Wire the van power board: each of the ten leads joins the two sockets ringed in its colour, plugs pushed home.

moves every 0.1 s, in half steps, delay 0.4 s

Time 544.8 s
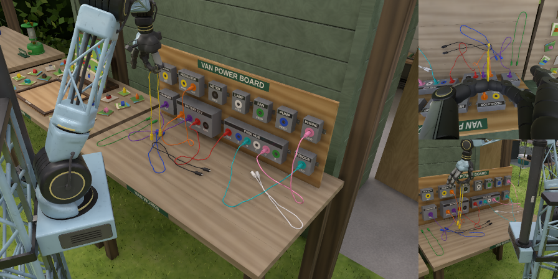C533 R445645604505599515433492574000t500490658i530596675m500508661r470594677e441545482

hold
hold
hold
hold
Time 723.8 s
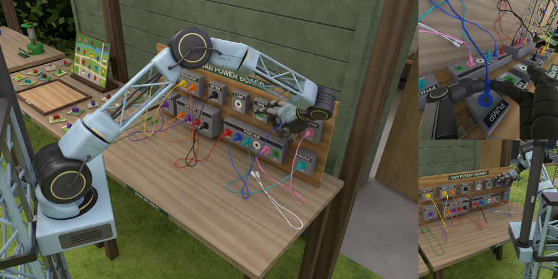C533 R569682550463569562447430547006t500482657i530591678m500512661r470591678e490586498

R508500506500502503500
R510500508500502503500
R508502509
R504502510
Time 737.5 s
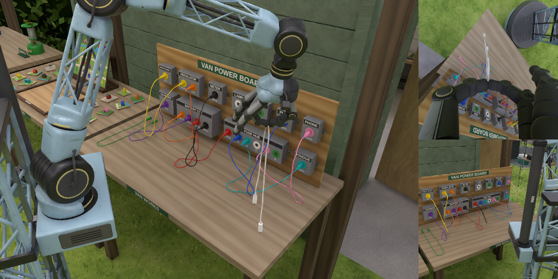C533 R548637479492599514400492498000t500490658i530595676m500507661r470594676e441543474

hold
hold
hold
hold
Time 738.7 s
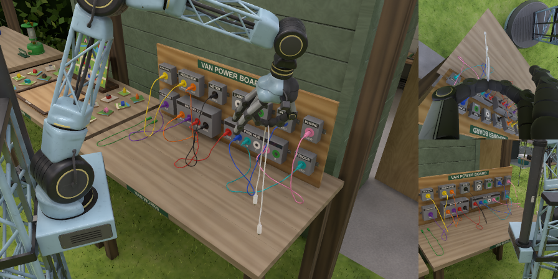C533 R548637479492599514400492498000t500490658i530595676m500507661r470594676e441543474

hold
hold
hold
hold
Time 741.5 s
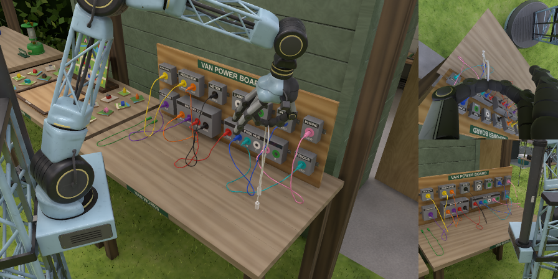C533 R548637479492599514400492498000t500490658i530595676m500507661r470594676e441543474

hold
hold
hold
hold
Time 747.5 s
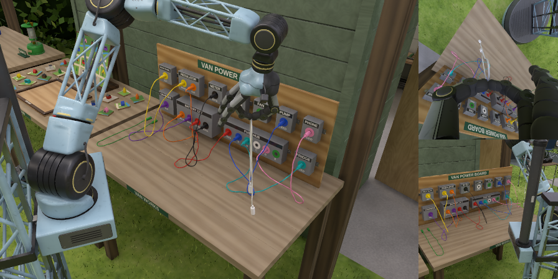C533 R535637491492599515400492503000t500490659i530593677m500508662r470593677e431560518

R419498574501528504500t500523482m500464468r500503499
R413500577501528504500
R406500583501530504500
R400498589501532504500
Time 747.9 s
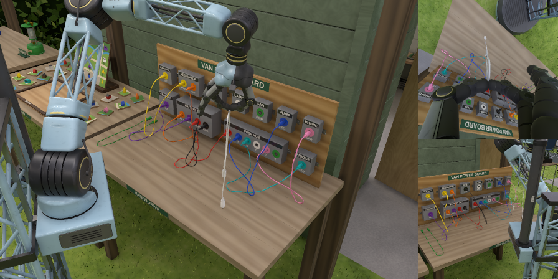C533 R519637505495599516402492519000t500489659i530591678m500507662r470591678e412564529

R397498591500534506500
R401500585501532504500
R410502577501528504500
R428506560501522504500
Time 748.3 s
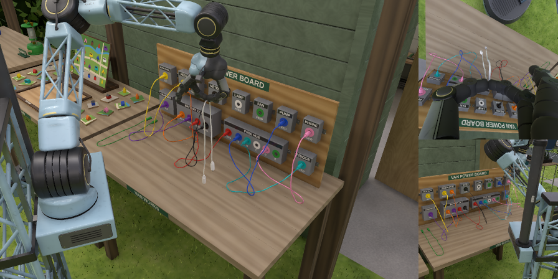C533 R500636522497598517409490539000t500490659i530594676m500507662r470594677e390572537

R447518543501518504500
R468530521503516503500
R487542498501514501500
R505554476501514501500e505530520
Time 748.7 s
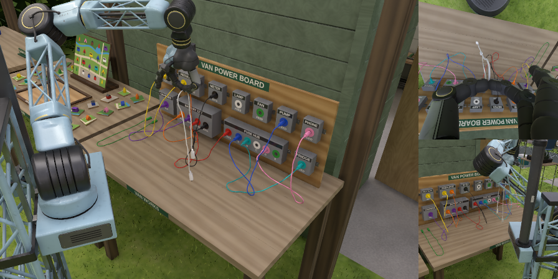C533 R482636538500598518419489558000t500490659i530594676m500507662r470594677e367586543

R525564459501520501500t500522483m500465470
R539578442501524501500t500519486i500496502m500469475r500496501
R546588429501524501500t500516488i500493503m500473480r500493503
R552596420501518501500t500515489i500496502m500475481r500496502
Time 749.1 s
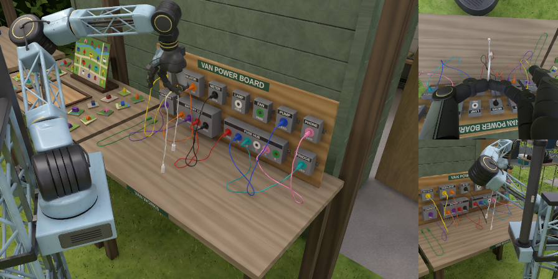C533 R471642545501598519429488569000t500490659i530594676m500507662r470594677e358594546

R553600419500512500500t500517487i500501500m500472478r500501500
R555602418499508499500t500520486i500504499m500469475r500504498e593514531
R555602418t500522483i500504498m500466471r500504498e605518529
R553600419t500523482m500464468e614516524
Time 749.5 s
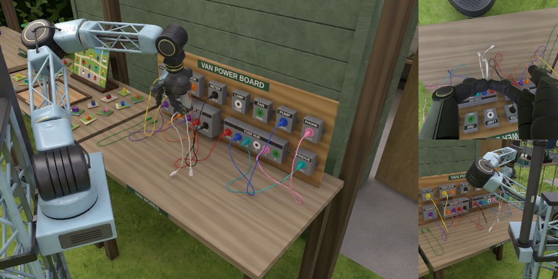C533 R478659534503598520441486579000t500489659i530591678m500507662r470591678e365599552

R553598419r500502499e619518518
R552594420e625522513
R550594424i500501500e626528507
R552592426e627534503
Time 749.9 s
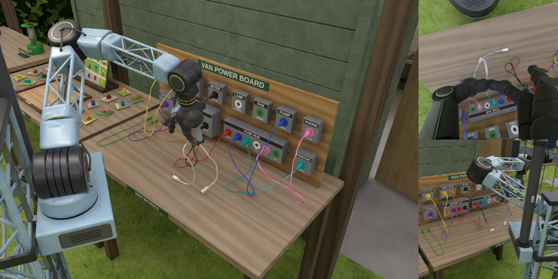C533 R489680517503598520446485583000t500490659i530593677m500507662r470592677e386601558

R549590426497500497500e626542496
R550590424e628550492
R549590426e627556485
R549590429e624560476
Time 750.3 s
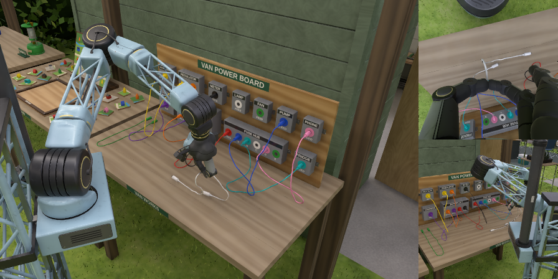C533 R500701500503598520446485583000t500490659i530594676m500507662r470594676e413605560

R544582433e610560475
R540572440e595556473
R533562451e578548472
R529552457r500501500e563542475
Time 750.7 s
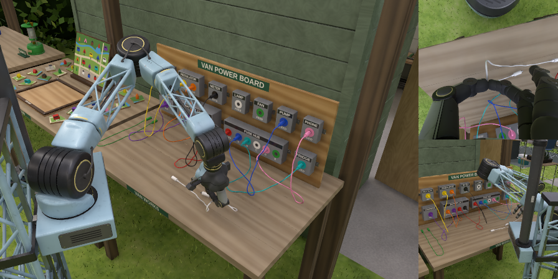C533 R511721485503598519446486583000t500490659i530594677m500507662r470594676e441615558

R523540466t500515488i500508496m500474478r500508496e548536481
R517532474t500499496i500519490m500497492r500520489
R508518485t500486499i500522487m500514498r500522487
R503502494t500484500i500517488m500517499r500521486
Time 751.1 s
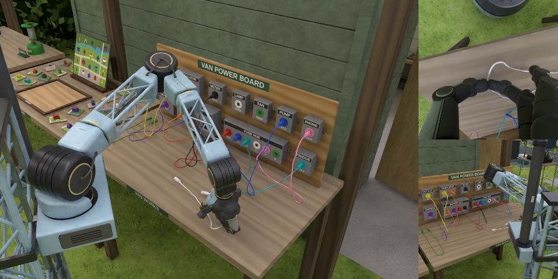C533 R519737472503598520446485583000t500490659i530594677m500507662r470594676e463627551

R500478500t500484501i500510492m500518501r500514489
R500460500t500492501i500510492m500508501
R500446500t500498500e483468502
R500442500e481468503
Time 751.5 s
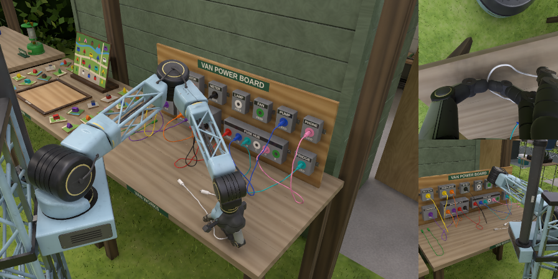C533 R523744466504598520446485583000t500487657i530611668m500509658r470610668e471633548

R499452501m500499500
R500466500
R500482497
R500494500
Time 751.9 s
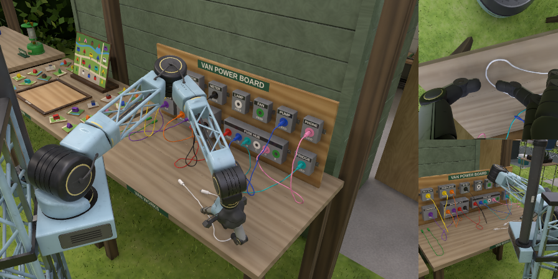C533 R523737466504598519446486583028t500473658i530624658m500525660r470624657e469628548

hold
hold
R493496520
R488492541500498500500e458494522
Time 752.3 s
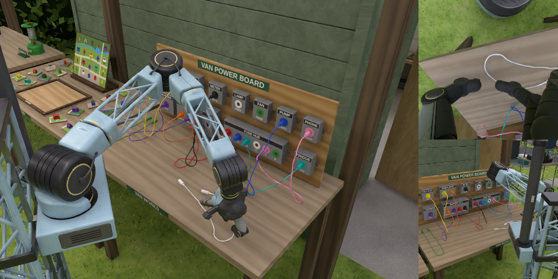C533 R523729466504598519446486583026t500474658i530625657m500524660r470624657e467623548

R482488563500480497500e439492531
R478486574500460497500e433488531
R480486570502444496500e444482521
R483490559502436496500e458484514
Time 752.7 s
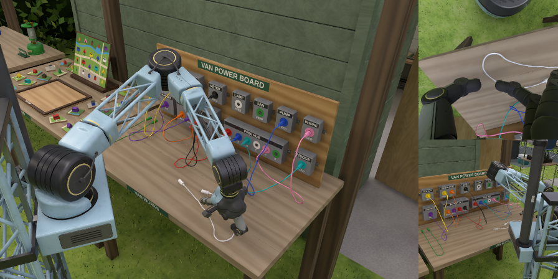C533 R522728469504598519446486583026t500474658i530625657m500524660r470624657e465622549

R486492550503432497500e470486509
R488490549504430496500e473484506
R486490550504430496500e471482504
R485490549504432496500e471484504
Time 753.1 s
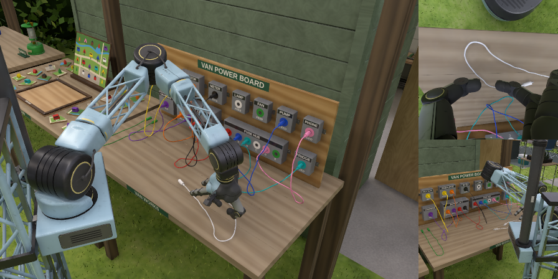C533 R518726483500598520422487562026t500474658i530625657m500524660r470624657e452620555

R486490548506432497500e473486506
R488492549504432499500e474488504
R486492550506432500500e474486504
R485492552506432500500e473484503
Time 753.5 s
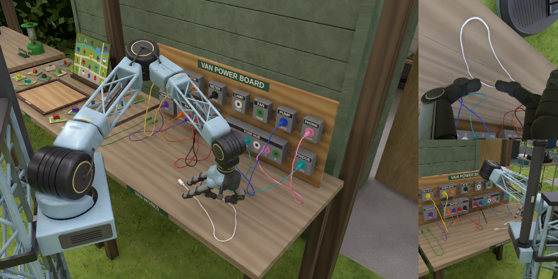C533 R515724494492597521402489515026t500474658i530625657m500524660r470624657e445616557

R485492549506432500500e473486503
R486494548506432500500e473490503
R486500550506432500500e474494504
R486510550506432503500e476496506
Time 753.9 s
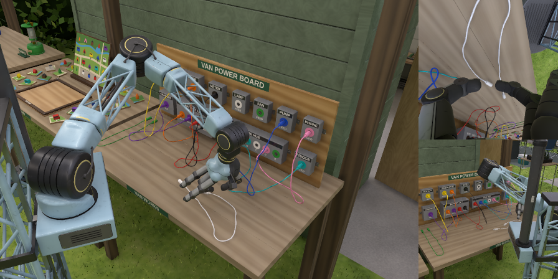C533 R511722504483597518407490464026t500474658i530625657m500524660r470624657e439614558

R485524552506438503500e478508509
R486540550504448502500
R490552536501468501500
R493556522500486500500
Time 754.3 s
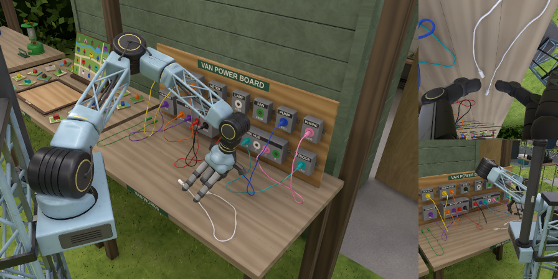C533 R509721515474596511437492423026t500474658i530625657m500524660r470624657e433611559

R500548508
R500534503e507522507
R500518500e504516504
hold
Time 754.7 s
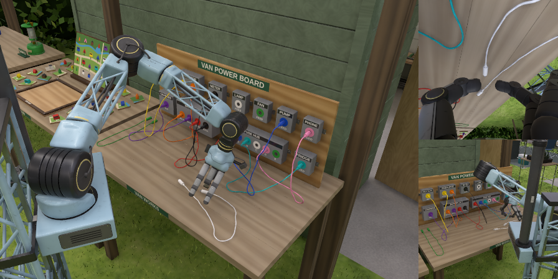C533 R506730523470595503465492407026t500474658i530625657m500524660r470624657e430615561

hold
hold
R493510501500502500500
R487522504
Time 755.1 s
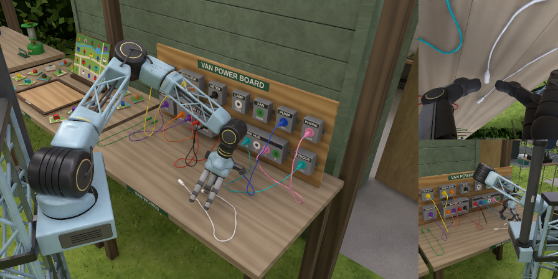C533 R506737524470595504465493407026t500474658i530625657m500524660r470624657e431620563

R483530505500502500500
R483532505501502499500
R489530502
R496526501500502500500e503520506
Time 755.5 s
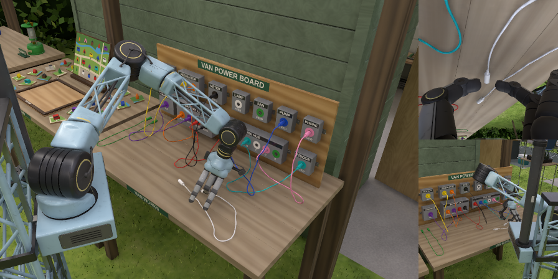C533 R505738524470595504464493407026t500474658i530625657m500524660r470624657e431620563

R500520500e503520506
R500514500
R499506499
hold
